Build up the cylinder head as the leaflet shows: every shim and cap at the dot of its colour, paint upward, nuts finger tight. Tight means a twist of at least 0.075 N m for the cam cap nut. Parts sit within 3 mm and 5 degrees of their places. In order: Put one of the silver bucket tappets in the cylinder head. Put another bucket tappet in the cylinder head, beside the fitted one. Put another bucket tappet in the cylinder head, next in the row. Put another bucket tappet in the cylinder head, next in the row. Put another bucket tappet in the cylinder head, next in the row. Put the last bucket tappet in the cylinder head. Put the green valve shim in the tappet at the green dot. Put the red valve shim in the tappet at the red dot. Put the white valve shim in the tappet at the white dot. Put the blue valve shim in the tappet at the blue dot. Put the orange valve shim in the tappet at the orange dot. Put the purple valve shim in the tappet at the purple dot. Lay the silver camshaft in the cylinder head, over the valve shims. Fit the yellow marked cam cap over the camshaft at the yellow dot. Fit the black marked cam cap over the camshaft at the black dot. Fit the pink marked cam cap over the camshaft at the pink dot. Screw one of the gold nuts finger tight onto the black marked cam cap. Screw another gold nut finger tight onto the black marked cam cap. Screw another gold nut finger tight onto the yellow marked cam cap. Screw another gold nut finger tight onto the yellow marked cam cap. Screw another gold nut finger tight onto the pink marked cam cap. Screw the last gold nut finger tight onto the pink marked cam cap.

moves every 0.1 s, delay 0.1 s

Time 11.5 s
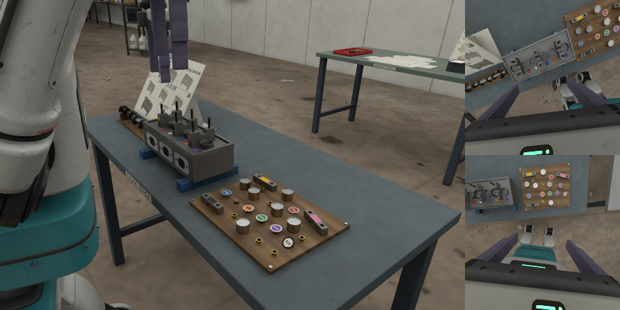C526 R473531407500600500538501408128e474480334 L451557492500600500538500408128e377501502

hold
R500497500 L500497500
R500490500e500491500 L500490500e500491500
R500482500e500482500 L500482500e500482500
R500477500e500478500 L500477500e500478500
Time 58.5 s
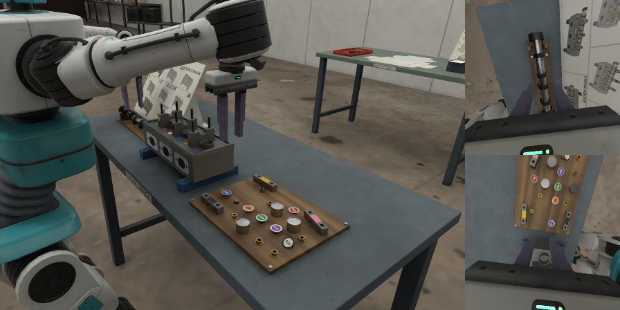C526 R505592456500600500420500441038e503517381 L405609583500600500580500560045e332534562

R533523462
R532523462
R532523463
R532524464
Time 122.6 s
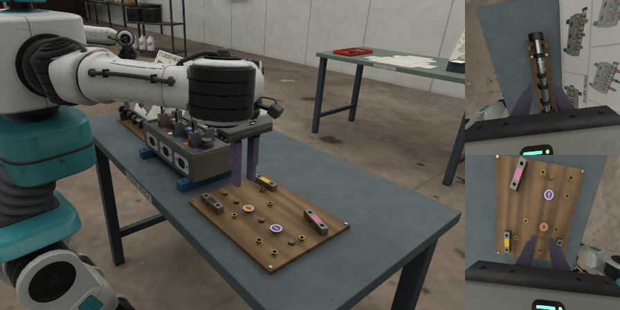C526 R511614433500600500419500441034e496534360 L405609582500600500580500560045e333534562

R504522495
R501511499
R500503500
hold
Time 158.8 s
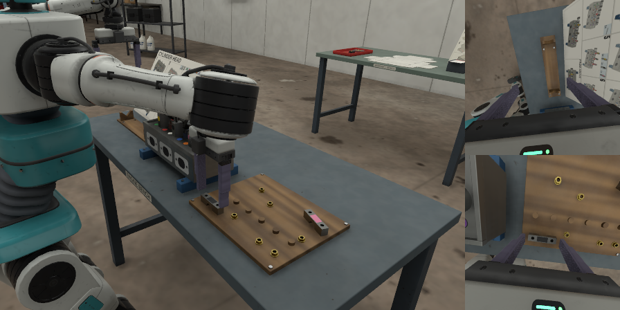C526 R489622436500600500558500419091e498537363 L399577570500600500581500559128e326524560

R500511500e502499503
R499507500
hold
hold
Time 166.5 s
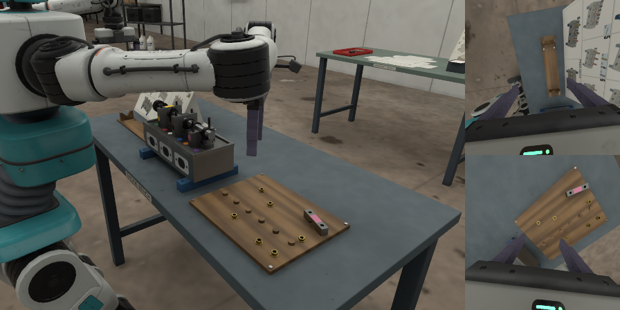C526 R520594447499600500485500401091e502529374 L399577570500600500581500559128e326524560

R537519464500484499500e491505477
R537519464500484499500
R537518464499484500500
R536519464499484500500
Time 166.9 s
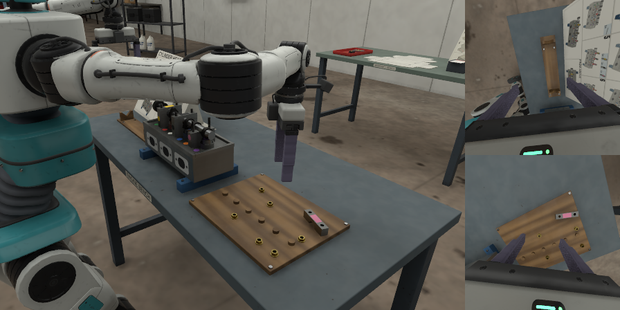C526 R536603431499600500509500400091e499532366 L399577570500600500581500559128e326524560

R536520466500485499500
R531525470500487499500
R525529476500489499500
R515527486
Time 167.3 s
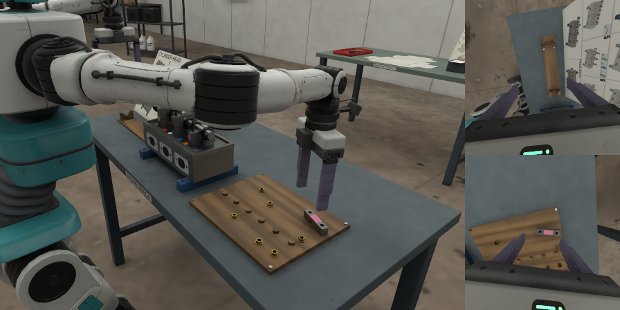C526 R550614418499600500529500404091e499535365 L399577570500600500581500559128e326524560

R506521495500498499500
R501511500 L500500500
hold
hold
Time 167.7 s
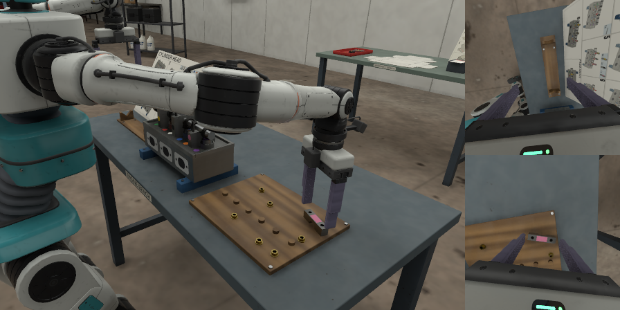C526 R552619417500600500531500405091e499536365 L399577570500600500581500559128e326524560

R500500500
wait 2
R499506500
R499512501
R499514501
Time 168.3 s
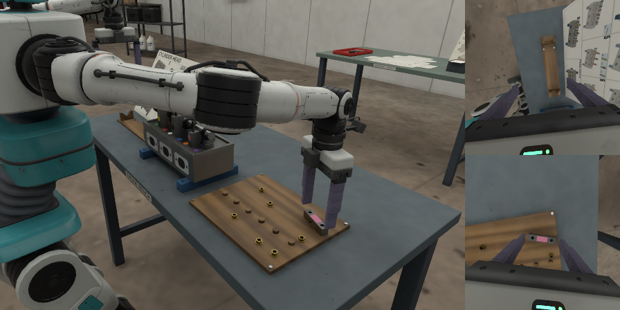C526 R551621417500600500531500405091e499536366 L399577570500600500581500559128e326524560

R500511500
R500507499
hold
hold
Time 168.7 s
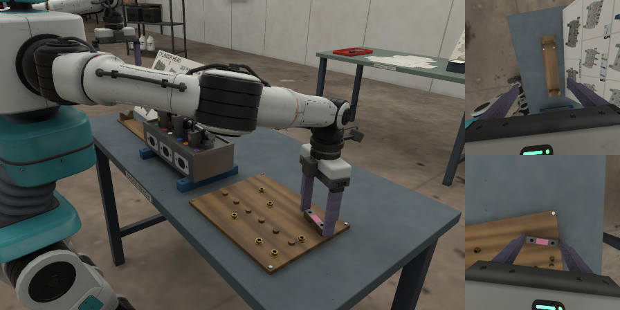C526 R551625417500600500531500405091e499537366 L399577570500600500581500559128e326524560

R500499501500500500460
R500499500500500500460
R500500500500500500460
hold
R500500500500500500460
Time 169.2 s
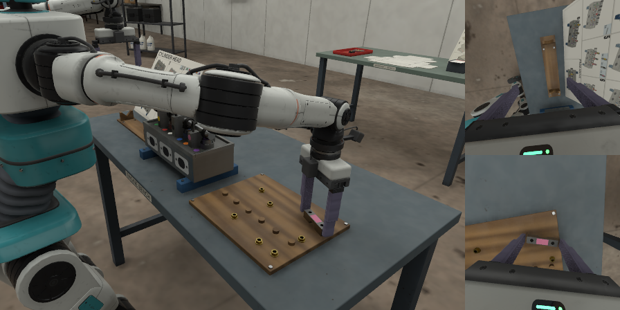C526 R551625417500600500531500405080e499537366 L399577570500600500581500559128e326524560

R500500500500500500490
R500500500500500500490
R500500500500500500490
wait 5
R500491501
R498481502500501500500
R490472509500505500500
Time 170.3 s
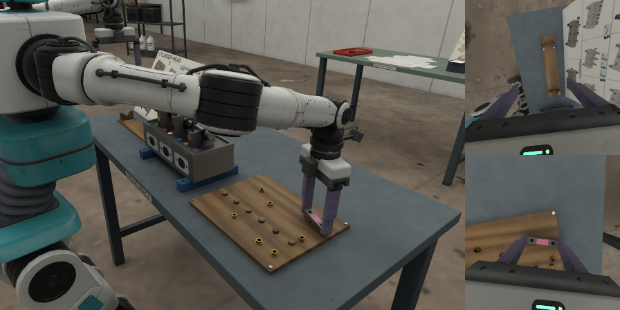C526 R551622417500600500531500405079e499536365 L399577570500600500581500559128e326524560

R480469518500510500500
R471472526499514500500e500491500 Le500501500
R465476531499517501500e502492504
R463478534500519501500e503493507
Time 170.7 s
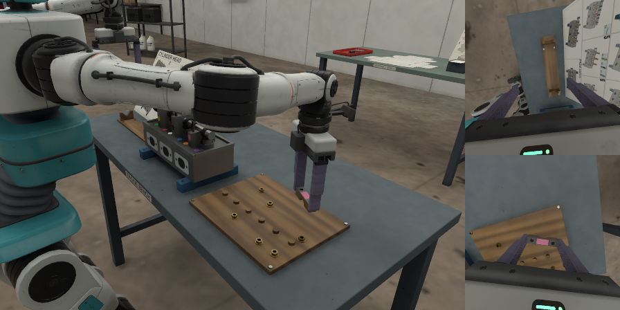C526 R541610426501600500514499401079e499533365 L399577570500600500581500559128e326525560

R463479534501519501500
R462479533501519501500
R462478533500519501500
R463478534500519501500
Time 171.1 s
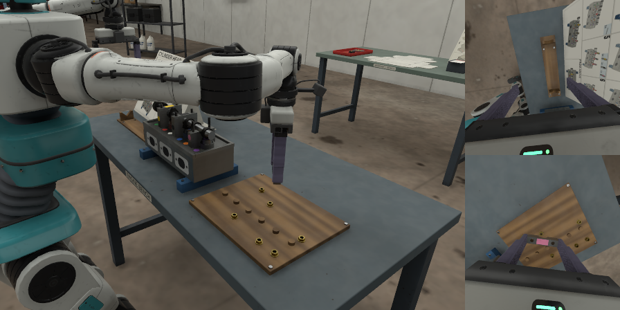C526 R525601440500600500485500401079e501530370 L399577570500600500581500559128e326525560

R463479534500519501500
R463479533500519500500e507486525
R463479533501519500500
R463478534501519500500
